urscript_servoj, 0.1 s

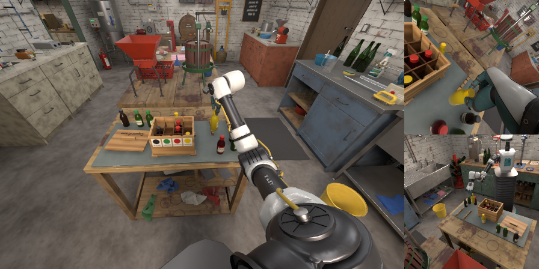R joints 43 35 86 25 -91 10, 570 -485 239, 0 -1 -100, 96 -28 0, 9, tips 15 30 124, 16 63 125, 6 44 64, -10 41 57, -21 41 51. Torso joints 356. Base. Head -35 40. Camera 77 -54 664, 61 -43 -67, -57 -82 2
servoj([0.7569, 0.6155, 1.4933, 0.4369, -1.5958, 0.1687])
rq_move(232)
set_thumb([0.015, 0.030, 0.124])
set_index([0.016, 0.063, 0.125])
set_middle([0.006, 0.044, 0.064])
set_ring([-0.010, 0.041, 0.057])
set_little([-0.021, 0.041, 0.051])
set_torso([0.356])
set_base([0.000, 0.000, 0.0000])
set_head([-0.6028, 0.7064])

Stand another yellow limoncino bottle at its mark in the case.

servoj([0.8927, 0.4778, 1.4630, 0.2956, -1.6980, 0.1425])
rq_move(255)
set_thumb([0.017, 0.047, 0.119])
set_index([0.018, 0.047, 0.119])
set_middle([0.006, 0.045, 0.062])
set_ring([-0.011, 0.042, 0.056])
